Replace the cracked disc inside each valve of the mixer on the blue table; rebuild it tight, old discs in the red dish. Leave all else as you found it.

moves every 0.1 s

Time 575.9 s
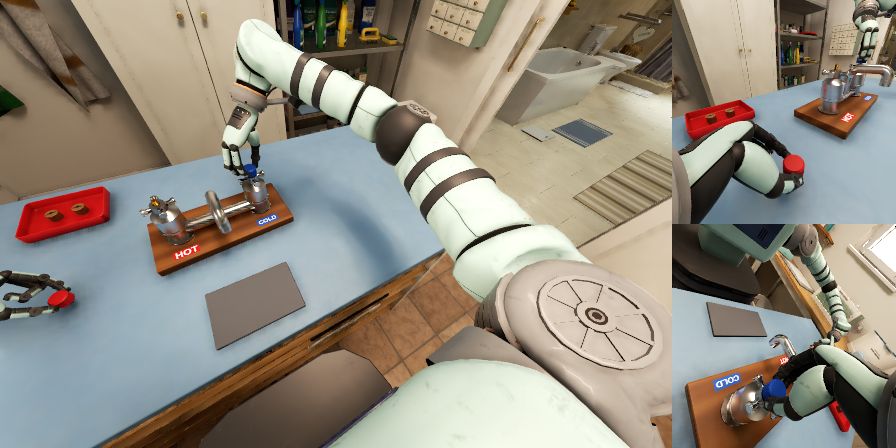C552 R464582344501600500449500414019t513522605i520554605m506554605e536550331 L390608282568573511516499401011t513477604i515446605m505462553e379561184

L502521509499497495500
L501518501
L501508499
hold
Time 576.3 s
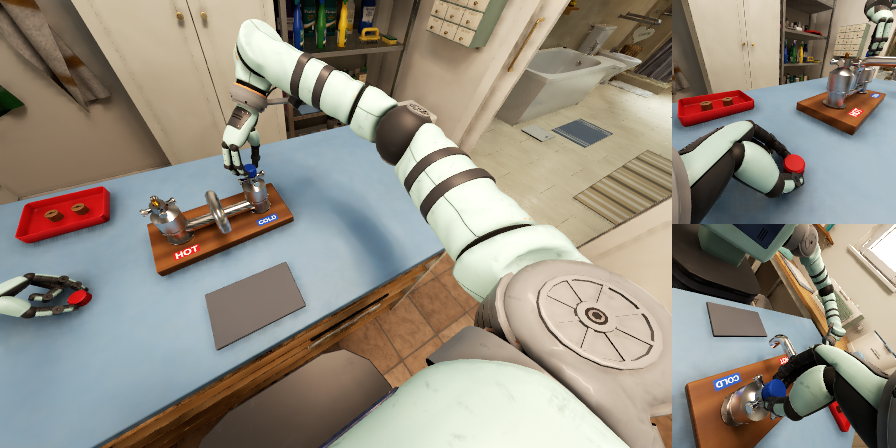C552 R464582344501600500449500414019t513522605i520554605m506554605e536550332 L391616284571569512519497402011t514478604i515446605m505462553e379568187

hold
Lt502490498i500510497
Lt500499500i500501500
Lt500501500i500499500
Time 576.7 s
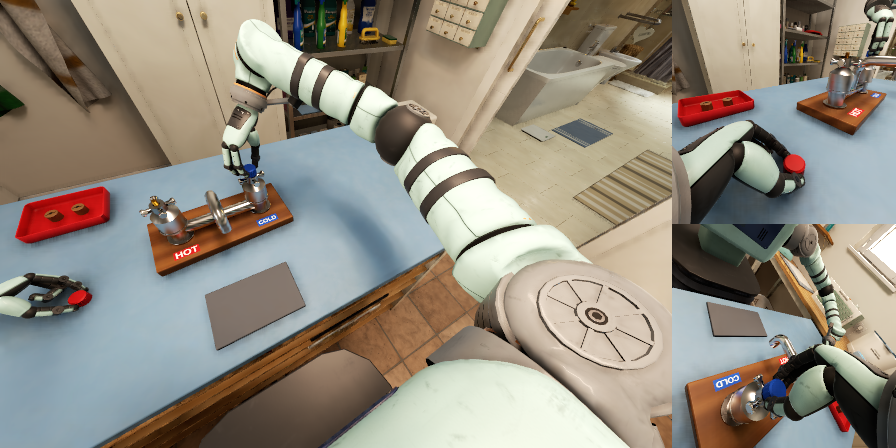C552 R464582344501600500449500414019t513522605i520554605m506554605e536550331 L391616284571570512519497402013t514479605i514445606m505462553e379568187

Lt500501500i501498500
Lt500501500i501498500
L501499499t499502500i500498500
Lt499507500i499492500m500501503
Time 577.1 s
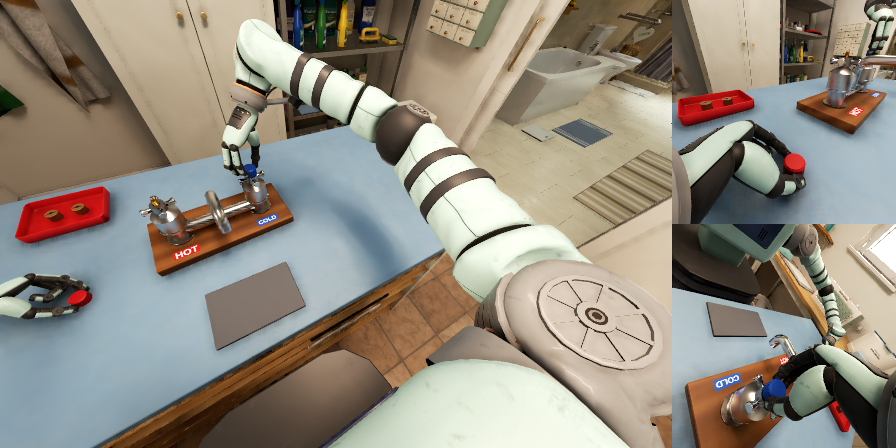C552 R464582344501600500449500414019t513522605i520554605m506554605e536550331 L391616284571570512519497402016t514480605i515442606m505462553e379568187

Lt499509500i498491500m500500505
Lt499509500i498491500m500500505
Li498493500m500500505
Lt500501500m500501504
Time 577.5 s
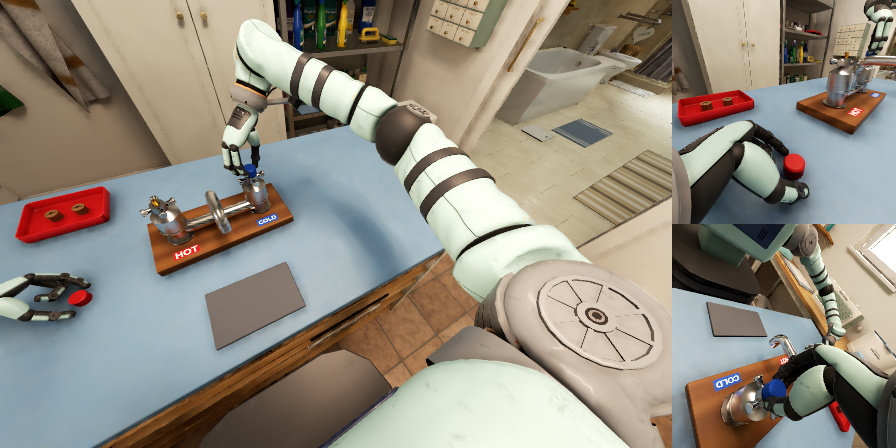C552 R464582344501600500449500414019t513522605i520554605m506554605e536550332 L391616284571570512519498402028t513489605i514435606m505463559e379568187

Li498495500m500501504
L498496499i498496499
L492489498t500499500i498496499
L489483498i499500500
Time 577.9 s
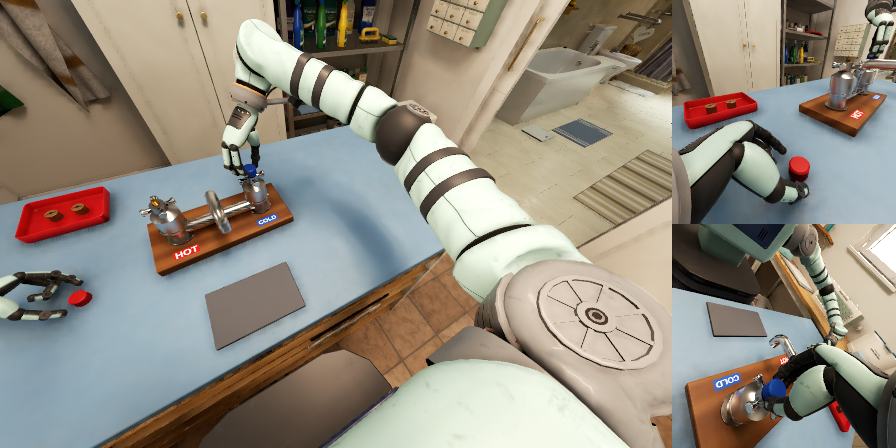C552 R464582344501600500449500414019t513522605i520554605m506554605e536550331 L388613284571570512519497402029t513488605i512431605m505464562e379567186

L488481497i501502501
L492483498498497504500e499491498
L502489500494492514500i501502500e498479495
L510494501490489522500
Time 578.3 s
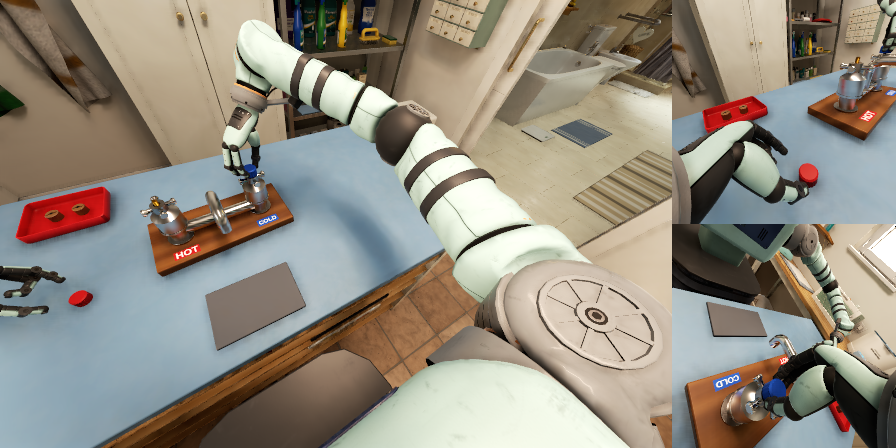C552 R464582344501600500449500414019t514522605i520554605m506554605e536550332 L386608284559580512527494404027t513488605i513433606m505464562e379560185

L513494501489488524500
L513494501490488524500
L512495501490488524500
L511495502490487524500
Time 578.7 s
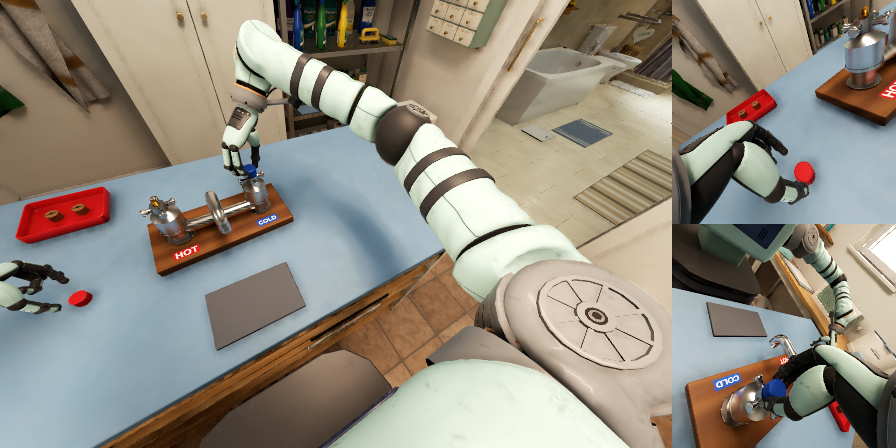C552 R464582344501600500449500414019t513522605i520554605m506554605e536550331 L391607284525597505547492412027t513488605i513433605m505464562e377548188

L510496503490486524500
L508496503492489520500
L504496502496494510500
L502498500499498503500
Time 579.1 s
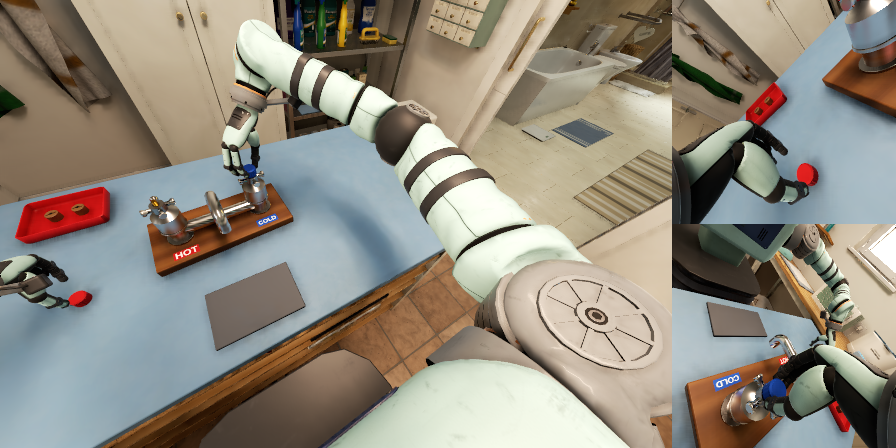C552 R464582344501600500449500414019t514523605i520554605m506554605e535550331 L392606285502600498559497419027t513488605i513433605m505464562e376551198

hold
hold
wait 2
Lt500502500i500497501m500500503
Lt500508501i502490501m499497517
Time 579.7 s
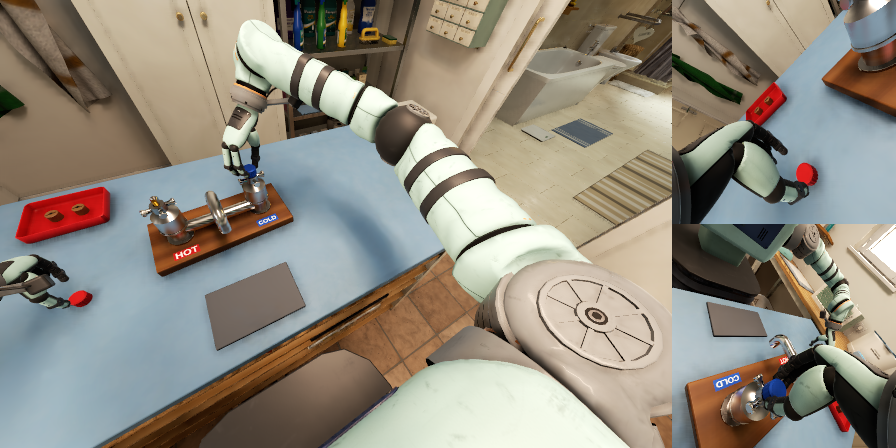C552 R464582344501600500449500414019t514523605i520554605m506554605e536550331 L392606285502600498559497419029t513489605i513431606m505464564e376551198

Lt500516500i504483500m499480535
Lt500519498i505483498m500460537
Lt500515498i505488498m501450525
Li504493498m501468509
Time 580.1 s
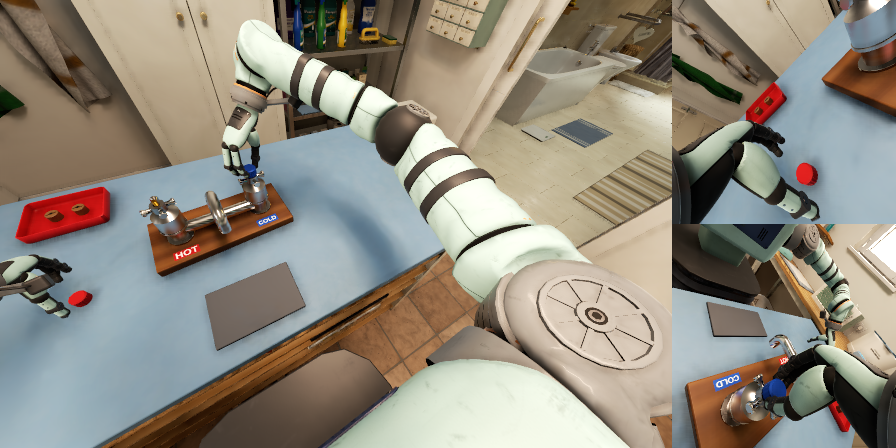C552 R464582344501600500449500414019t514523605i520554605m506554605e536550331 L392606285502600498559497419079t513509604i518413605m505422606e376551198

Lm501481501
Li501499500
hold
hold
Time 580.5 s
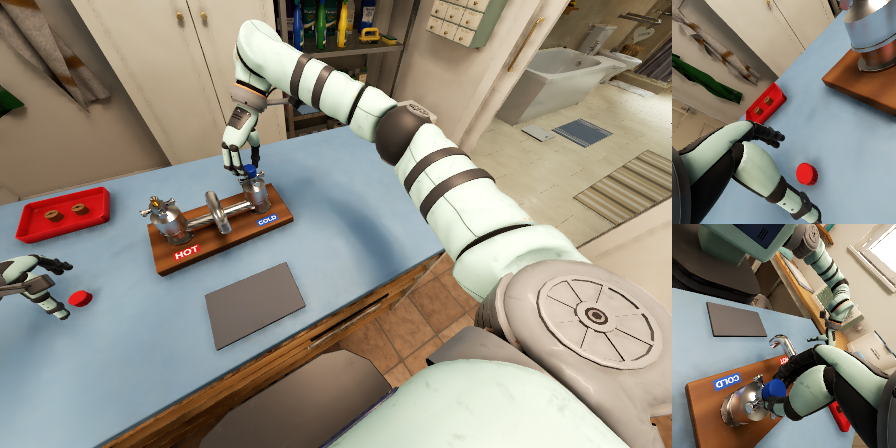C552 R464582344501600500449500414019t514523605i520554605m506554605e536550331 L392606285502600498559497419081t513510603i520410604m506411605e376551198

hold
L501508498501500501500t500494501i500502501m500502500
L501517498502500502500t500488501i500508501m500508500
L501517499502500501500t500485501i500512501m500512500
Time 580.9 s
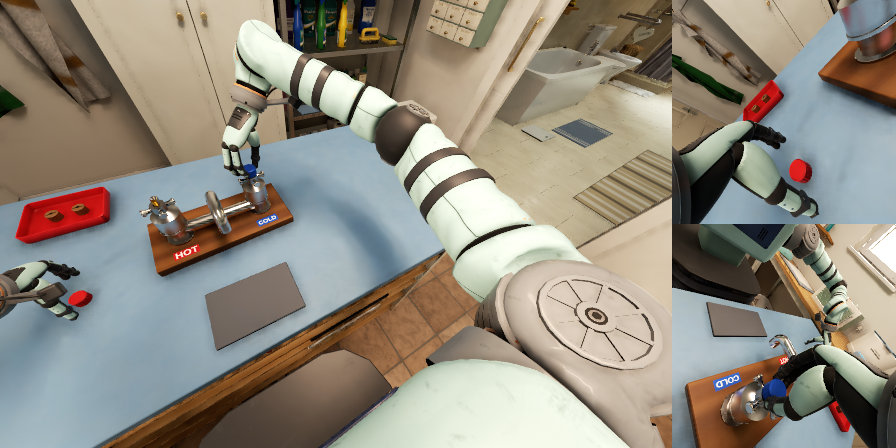C552 R464582344501600500449500414019t514523605i520554605m506554605e536550331 L393612285500600500559499419074t513502605i520416606m506415605e376553198

L501514499t500488500i500512500m500511500
L501508499t500488500i500511500m500512500
Lt500488500i500511500m500512500
Lt500492500i500512500m500512500
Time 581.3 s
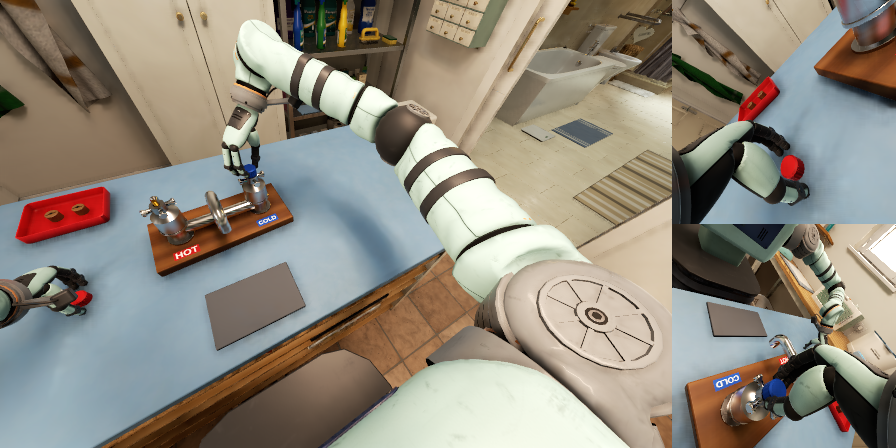C552 R464582344501600500449500414019t513523605i520554605m506554605e536550331 L393615284500600500559500419044t513488605i520431606m506430606e377556198

Lt500498500i500499500m500501500
Lt500493499i500501499m500502499
Lt500499500i500503500m500503500
Lt500497500i500504500m500504500
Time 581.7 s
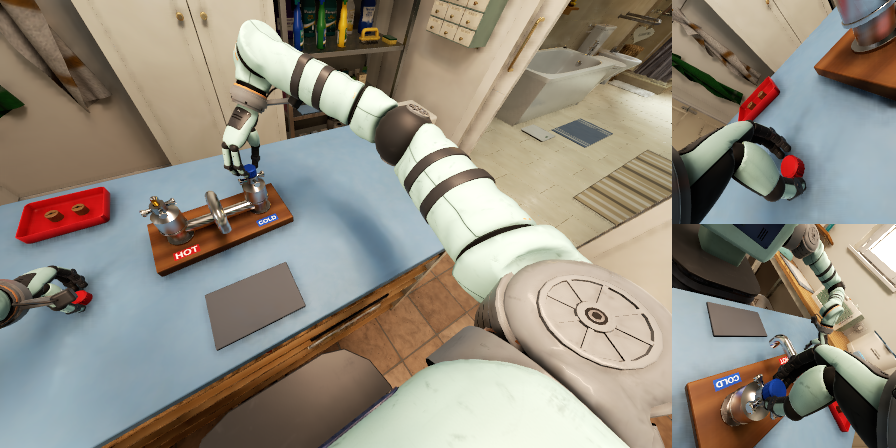C552 R464582344501600500449500414019t514523605i520554605m506554605e536550331 L393615284500600500559500419036t513483604i520435605m506435605e377556198

Lt500491499i500507500m500507499
Lt500498500i500503500m500503500
Lt500497500i500505500m500505500
Lt500498500i500505500m500504500
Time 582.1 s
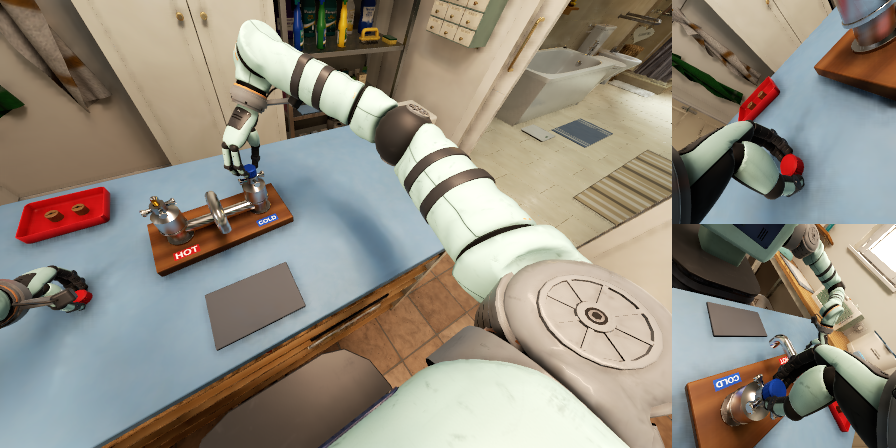C552 R464582344501600500449500414019t514523605i520554605m506554605e536550331 L393615284500600500559500419027t513479604i520440605m505440605e377556198

Lt500497500i500505500m500505500
Lt500497500i500505500m500505500
Lt500502500m500505500
Lt500497499i500502499m500501499
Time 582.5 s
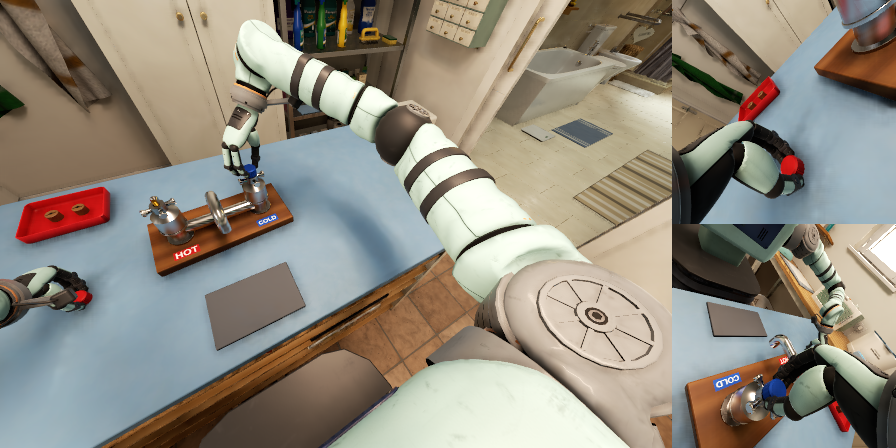C552 R464582344501600500449500414019t513523605i520554605m506554605e536550331 L393615285500600500559500419022t513480605i520445606m506445605e377556198

Lt501490498i500503499m500502499
Lt501483495i499505498m500504498
Lt501485496
L501496499t501486496i499507498m499507497
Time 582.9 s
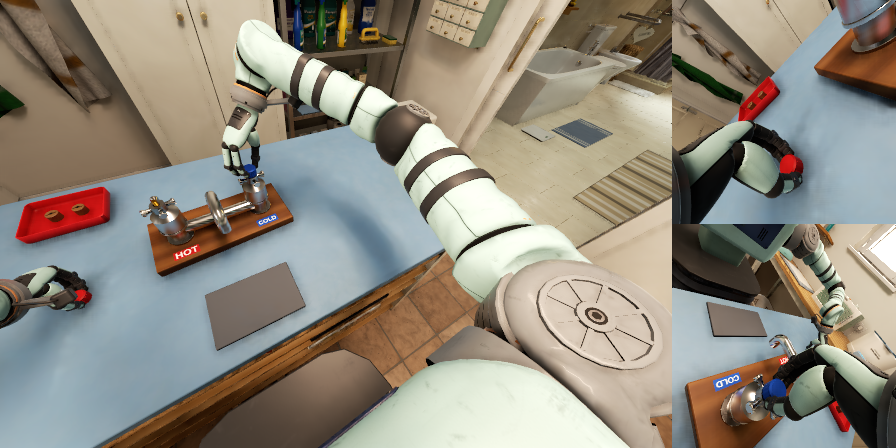C552 R464582344501600500449500414019t514523605i520554605m506554605e536550331 L393615284500600500559500419019t513476604i520444605m506444605e377556198

L501488499
L503478502500498501500
L508465507500493501500m500507498
L515457514500485500500
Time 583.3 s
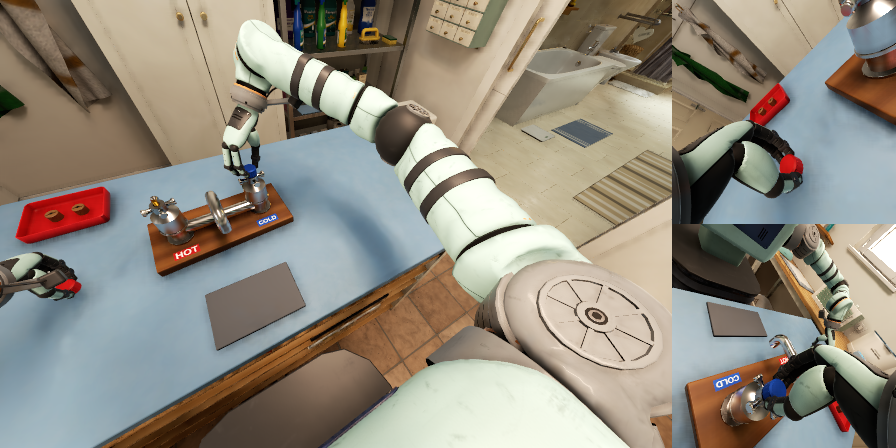C552 R464582344501600500449500414019t513523605i520554605m506554605e536550332 L395603287500600500566500425019t513476604i520445605m505444605e377552200

L524456523500475499500
L530456530500469500500
L533456533499466501500
L535459534499466500500e535447571
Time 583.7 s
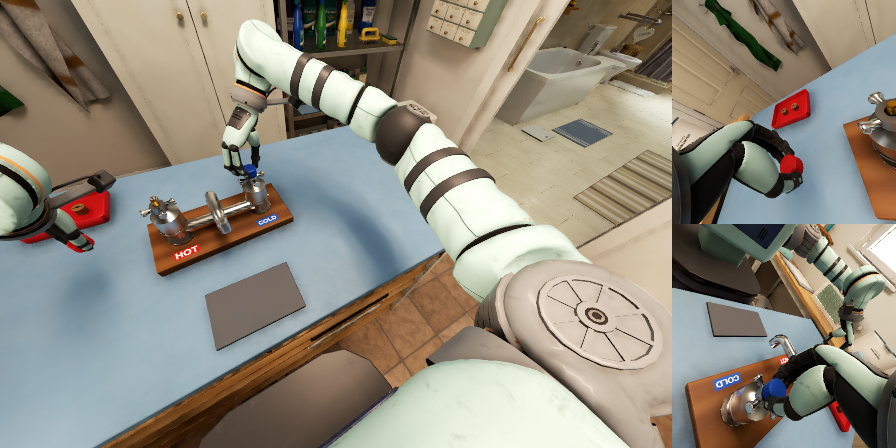C552 R464582344501600500449500414019t514523605i520554605m506554605e536550331 L408585300501600499593499463019t513476604i520445605m505444605e382542228

L538465536500466500500e552433567
L539474537500466501500e572424559
L536483534500469501500e581435547
L528490528501475501500e573462535
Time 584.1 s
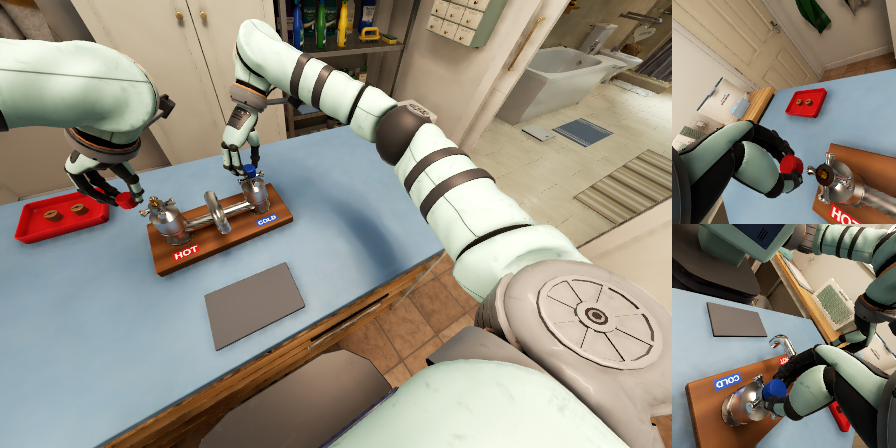C552 R464582344500600500449500414019t513523605i520554606m506555605e535550331 L423576316500600499599500511019t513476604i520445605m505444605e411512253

Rt501516495m499494497 L516499517502483500500e550484522
L506504507502490500500e526497512
L501503501501495500500e510502506
hold
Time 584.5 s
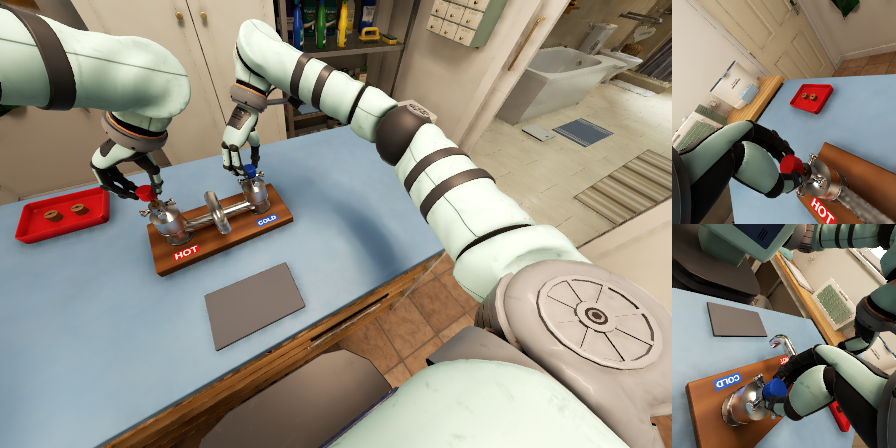C552 R464582344500600500449500414019t513523605i520555606m505555605e536550331 L427578319500600500597500525019t513476604i520445605m505444605e426508259

hold
L500499498500501500500
L499501498
L499505498
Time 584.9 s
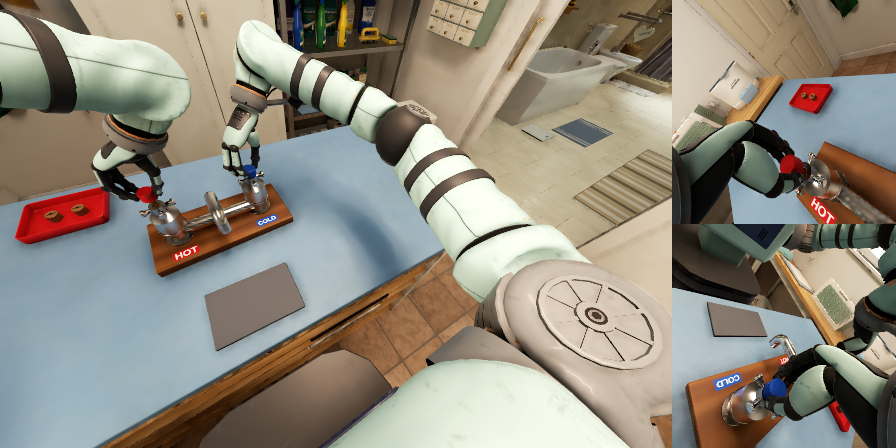C552 R464582344500600500449500414019t513523605i520555606m505555605e535550331 L426579319500600500597500524019t513476604i520445605m505444605e425508259

L499508498
L499509499
L500507499
L500503498
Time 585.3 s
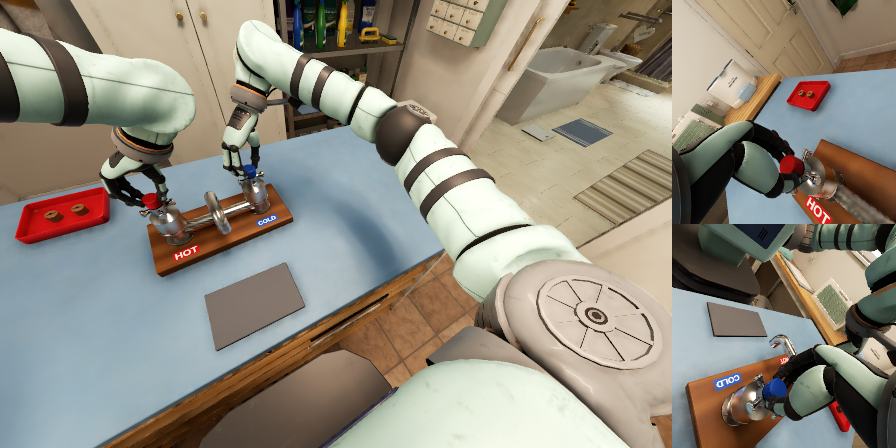C552 R464582344500600500449500414019t513523605i520555606m505555605e535550331 L426582319500600500597500524019t513476604i520445605m505444605e425510260

hold
hold
R500499499500517500500 L499500499500517500500
R500499499500535500500 L499500499500535500500
R500498499500546500500 L499500498500545500500
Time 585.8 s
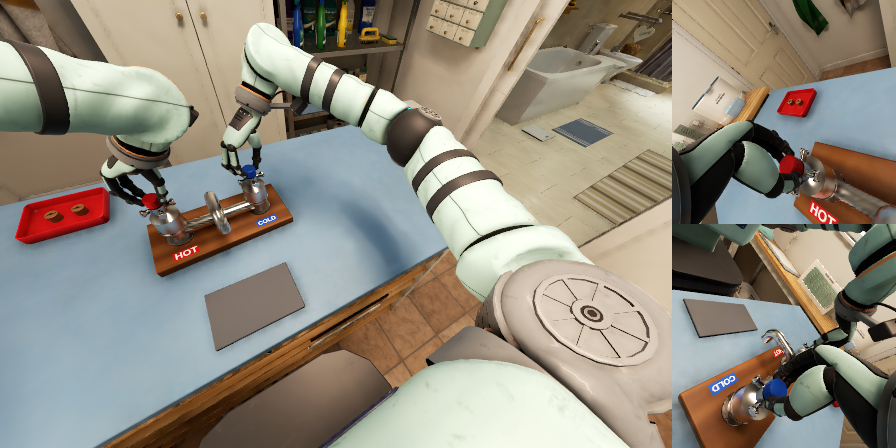C552 R464582344501600500429500430019t513524605i520555606m505555605e543551333 L426582319500600500600500498019t513476604i520445605m505444605e419509257

R500499499500551500500 L499500498500551499500
R500499499501552501500 L499500498500553499500
R500498499501553501500 L499500499500553500500
R500498499500553501500 L499500499500553500500
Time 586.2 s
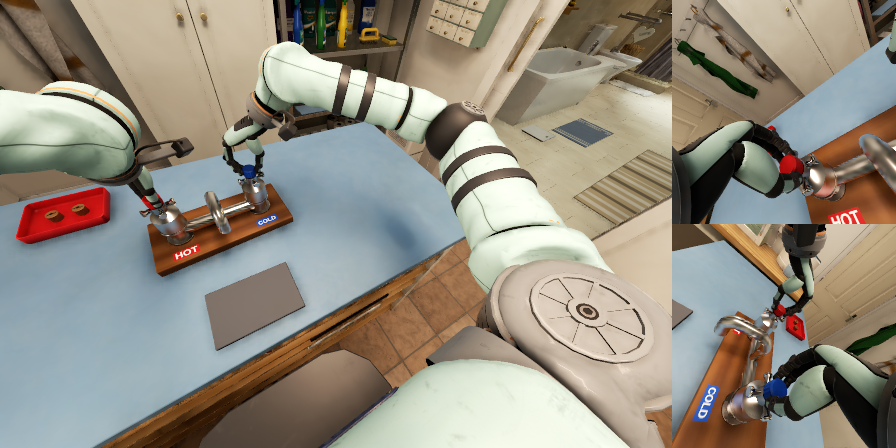C552 R464582344501600501400501502019t513523605i520555606m505555605e558547334 L426582320500600499570500428019t513476604i520445605m505445605e399517245

R500499498500553501500 L499500499500554499500
R500498499499553500500 L499499499500554499500
R500498499499553500500 L499499499501553499500
R500498499500553500500 L499499499501553499500
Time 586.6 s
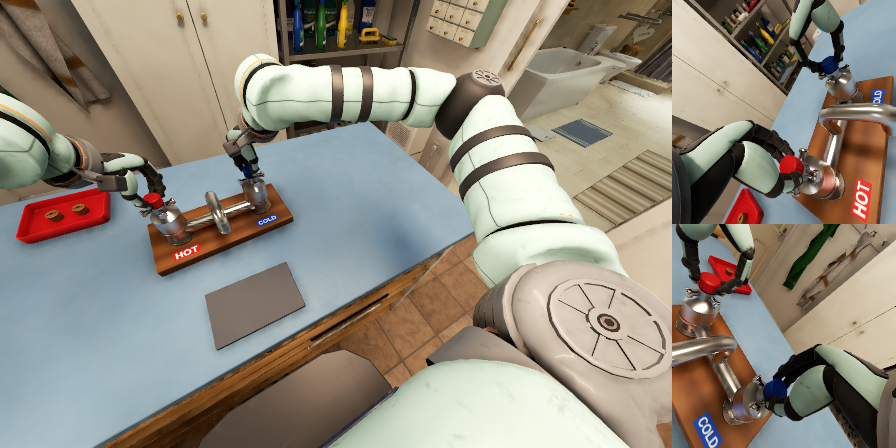C552 R464582344500600499432501574019t512524604i520555606m505555605e555536333 L426582319500600499496499400019t513476604i520445605m505445605e387528233

R500498499501553500500 L499499499501553499500
R500498499501553499500 L499499500501553499500
R500498499500553499500t503515495 L499499500501553499500
R501498499500553499500 L500499500500553499500
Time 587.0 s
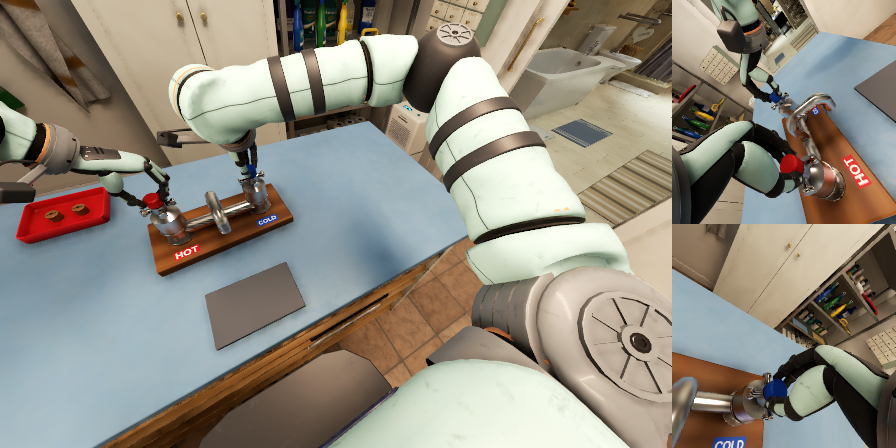C552 R464582344500600500506500600019t512523604i520554606m505555605e537525328 L426582319500600499425499434019t514476604i520445605m505445605e386540236

R501498499500552499500 L501499500500553500500
R501499499500545499500e455476470 L501499500501546500500
R501498499500535499500e460474466 L501498499501535499500e522512530
R501497499500520500500e474484476 L501498499500520500500
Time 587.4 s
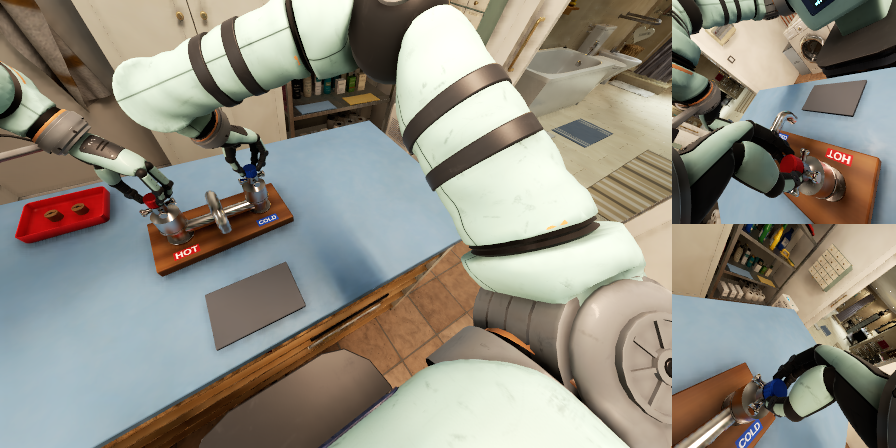C552 R464582344500600500568500574019t514523604i520554605m505555605e518513315 L426582319501600500400501496019t514476604i520445605m505444605e395546249

hold
hold
R501498499500500500500 L501499499500500500500
hold
Rt501511497i499494498m500495499 Lt499490497i499505499m500505498
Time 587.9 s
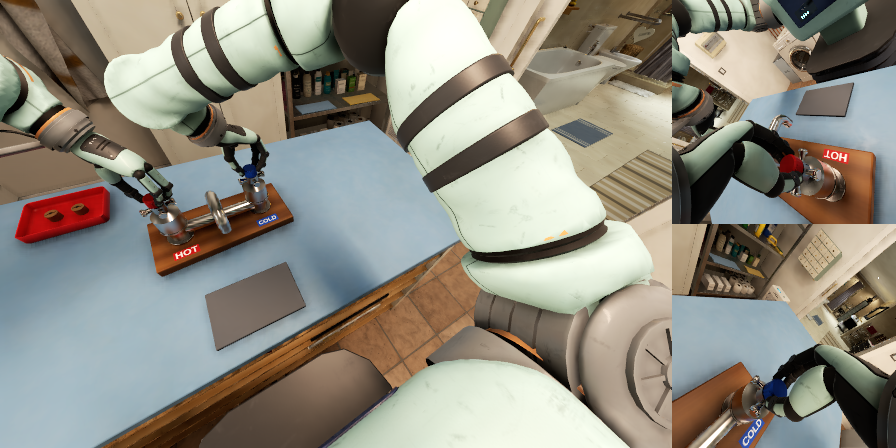C552 R464582344500600500572500570019t513523604i520554605m505555605e516511313 L426582319500600500400500502019t514476604i520445605m505444605e396547251

Rt500504499i500498499m500498499 Lt500497499i500502499m500502499e503505503
Rt500499500i500501500m500501500 Lt500501500i500499500m500499500
R501498499500499500500t500499500i500501500 Lt500501500i500499500m500499500e503506503
Rt500498500i500502500m500502500 Lt500502500i500498500m500498500
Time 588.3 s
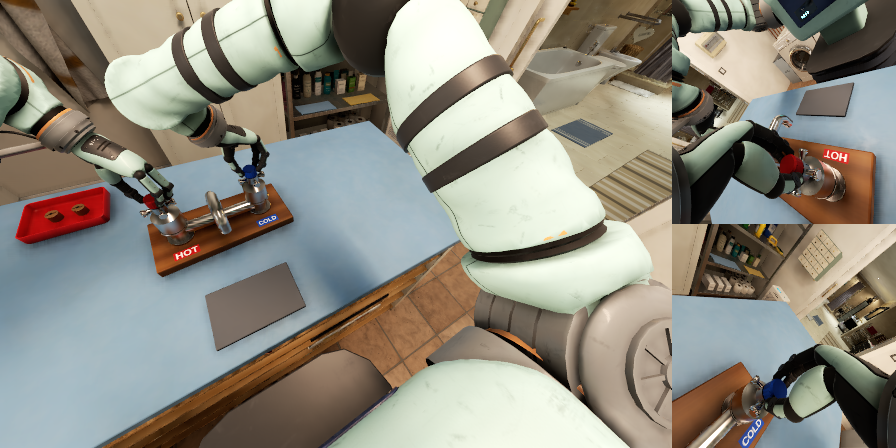C552 R464582344500600500571500570022t513521604i521556605m505556605e516511313 L426582319500600500400500502022t514478604i520443605m505443605e396549251

Rt500498500i500502500m500502500 L501499499500499500500t500502500i500498500m500498500
R501498499500497500500t500495500i500507500m500506500 L501499499500496500500t500505500i500495500m500495500
R501498499500482500500m500505500 L501498499500482500500t499505500
R502499499500466500500i499504500 L501498499500467501500
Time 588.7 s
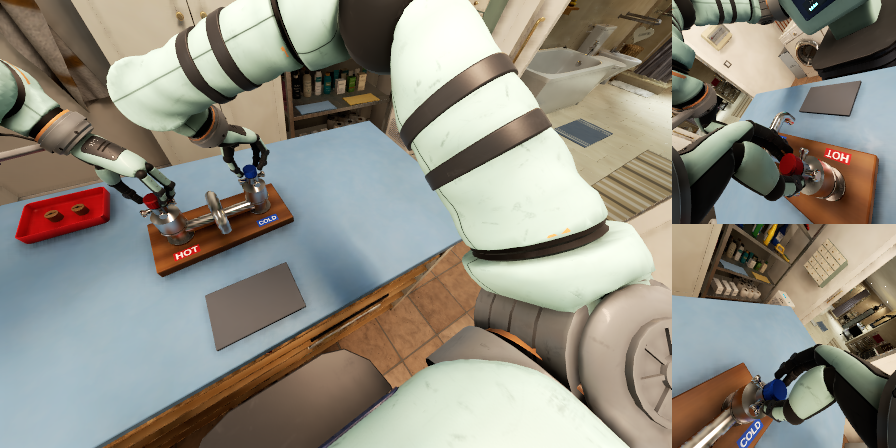C552 R464582344500600500562500578031t513518604i521561606m505561605e519511314 L426582319500600500401500489030t514481604i520439605m505439605e394549248

R502499499500456500500 L502498499500456501500
R502498499499451501500 L502498499500450500500
R502498499499448501500 L501498499501448500500
R502499500500447501500 L501499499501448500500
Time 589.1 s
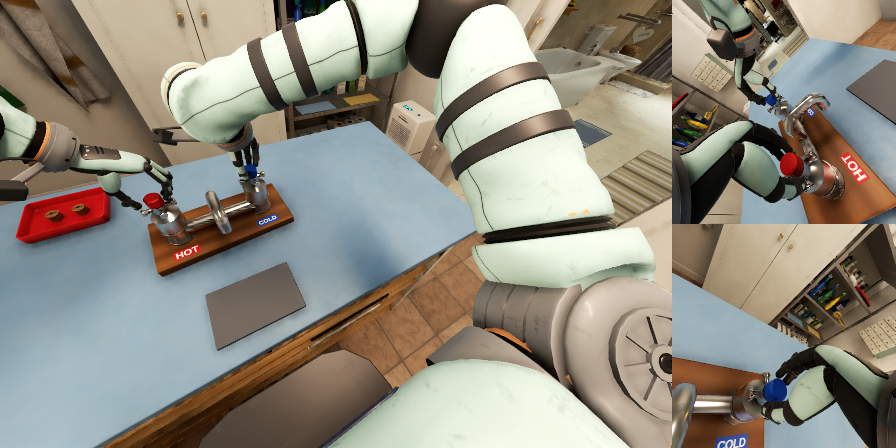C552 R464582344501600500494500600034t513516604i520563606m505562605e538515325 L426582319499600499434499425033t513483604i520438605m505437605e386546235

R501499500500448501500 L502498499501448499500
R501499500500448500500 L502498500500448499500
R502499500499447500500 L501498500500447500500
R502499500499447501500 L500498500500447500500
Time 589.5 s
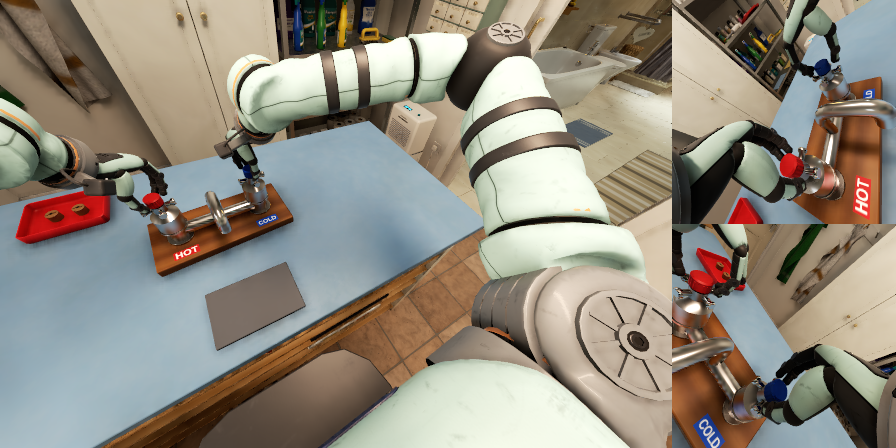C552 R464582344501600500423501564034t513516604i520563606m505562605e556526331 L426583319500600499508499400033t513483604i520438605m505437605e386535234

R501499501499448501500 L500498500501447500500
R500500501499448500500 L501498499500447501500
R500499500499448501500 L501498499499447501500
R500499499499447501500 L500498499499447501500e543470534
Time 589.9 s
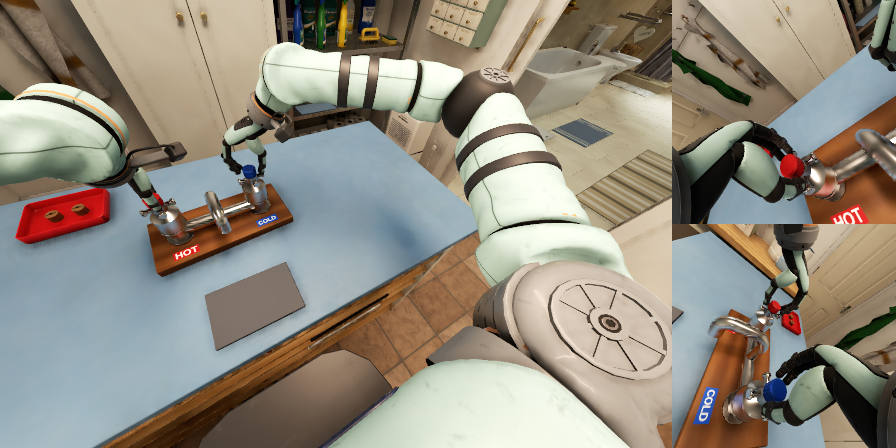C552 R464582344501600500401501490034t513516604i520563606m505562605e558538333 L426583319501600500577499436033t513483604i520438605m505437605e397524246

R500499499500447500500 L500498499500447501500
R499498498500449501500 L500498499500448501500
R499499497500455501500 L501498498499455501500e548484525
R499499498501465500500e460512494 L501498498499465500500e547482518
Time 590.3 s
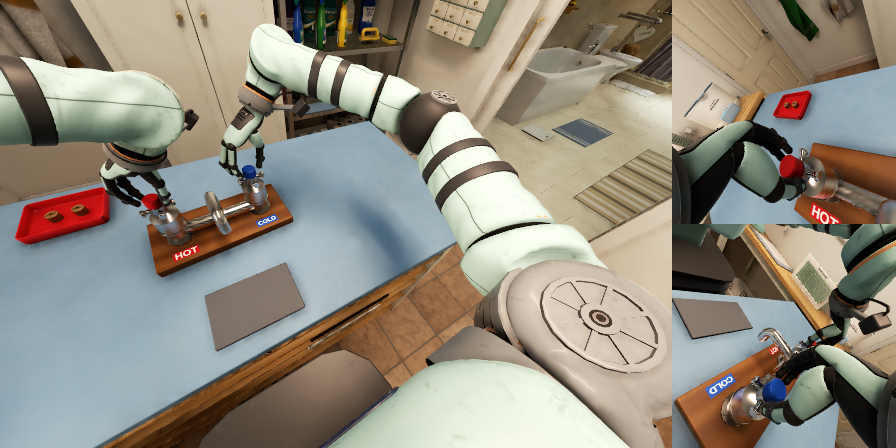C552 R464582344499600499435499424034t513516604i520563606m505562605e543545332 L426583319500600500600500507033t513483604i520438605m505437605e417513258

R500499498501481499500 L500497499500481500500
R501498497501494499500
L501498497500499500500
hold
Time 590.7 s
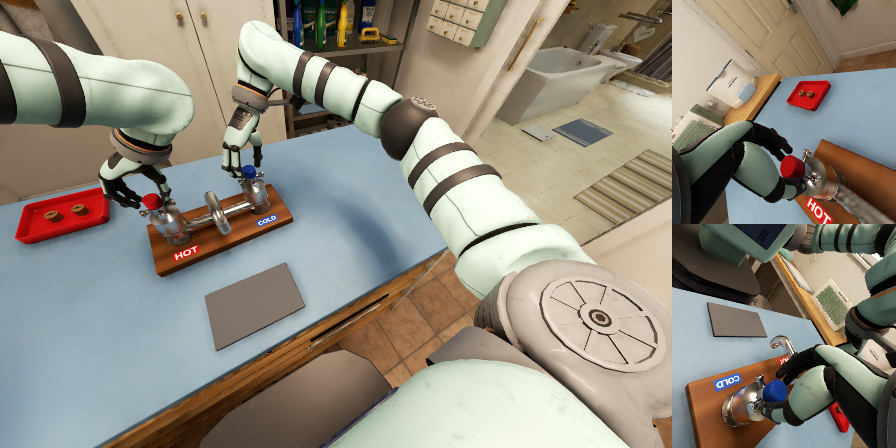C552 R464582344499600500449499414034t513516604i520563605m505562605e537548331 L426582319500600500597500524033t513483604i520438605m505437605e424510260

L500499499
hold
hold
hold
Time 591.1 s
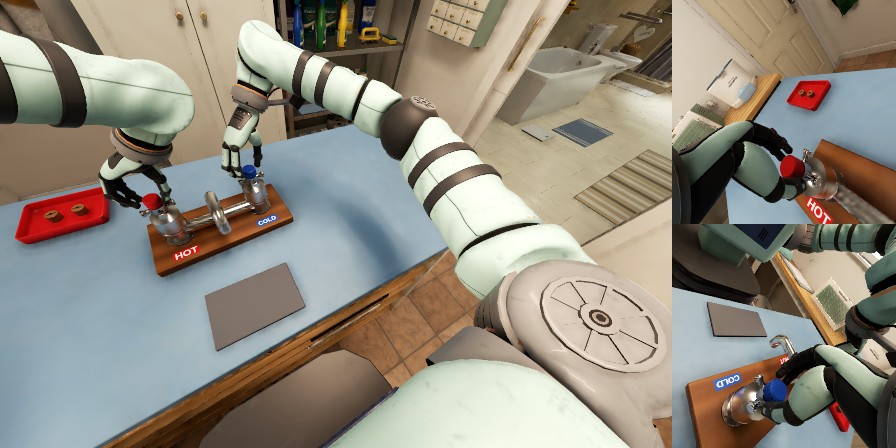C552 R464582344500600500449500414034t513516604i520563606m505562605e537547331 L426582319500600500597500524033t513483604i520438605m505437605e424510260

L499499498
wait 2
L500498499
hold
Rt500506500i500495500m500495500 Lt500496500i500505500m500505500
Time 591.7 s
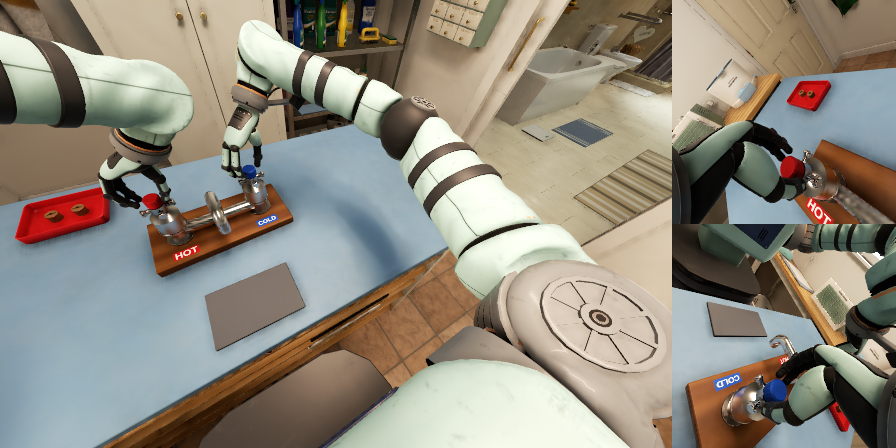C552 R464582344500600500449500414034t513516604i520563605m505562605e537547331 L426582319500600500597500524033t513483604i520438605m505437605e424510260

hold
Ri500494500 Lt500496500m500505500
Rt500505500i500494500m500495500 Lt500497500i499505500m500505500
Rt500499500i500494500 Lt500502500m500505500
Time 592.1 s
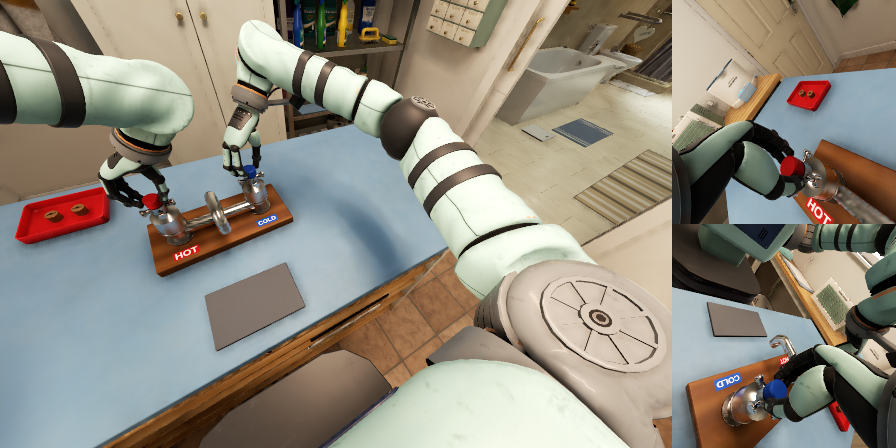C552 R464582344500600500449500414022t513522605i520556606m505557605e537547331 L426582319500600500597500524023t513480604i520444605m505444605e424510260

Rt500501500i500499500m500499500 Li500505500m500505500
Rt500506499i500497499m500498499 Li500505500m501500500
Rt501513497i499495498m500496498 Lt500496499i500501499m500501499
Rt501516495i499493497m500494497 Lt500490498i499502498m500503498
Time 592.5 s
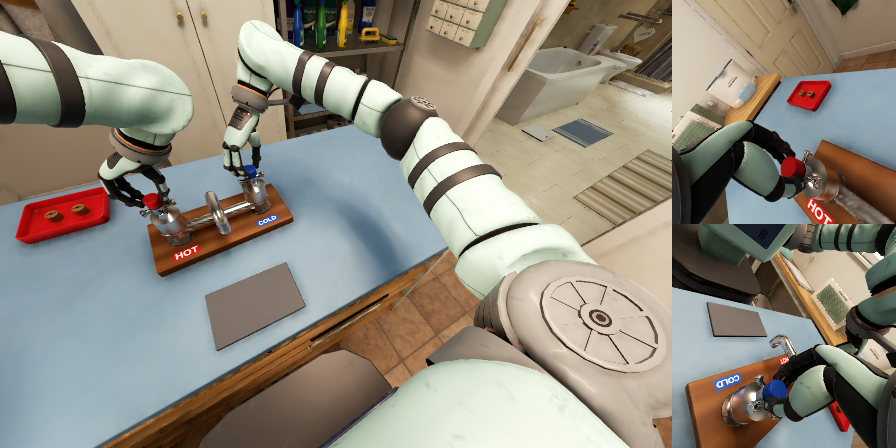C552 R464582344500600500449500414021t513522605i520555605m505556605e537547331 L426582319500600500597500524022t513481604i520447605m505446605e424510260

Ri499493498 Lt500491499i499502499
R500498498500509500500t501515496i499491498m500493498e504509501 L501498498500509500500t500494499
R500498498500525500500 L500498498500526500500t501493499i500504499m500504499
R500498498500539500500 L500498498500540500500t500492499i499505499m500505499
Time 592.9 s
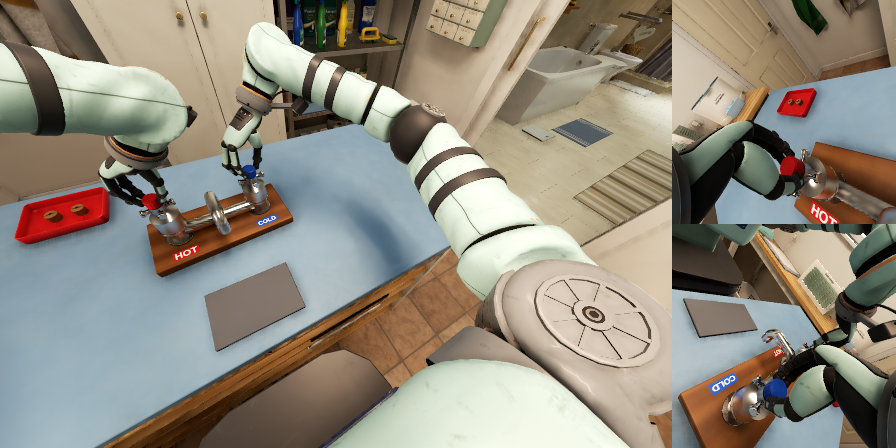C552 R464582344501600500428501430020t513523604i521555606m506556605e542550332 L426582319500600500600500497020t514479604i520447605m505446605e420510257

R500498499500548500500 L500499498500548500500t500491498m500505498
R500498499500552500500 L500499499500551499500t499490498i499506499m500506498
R500498499500553500500 L500499498500552499500t499489497i499507498
R500498499500553501500 L500499498500553499500t499488497m499507497e458524468
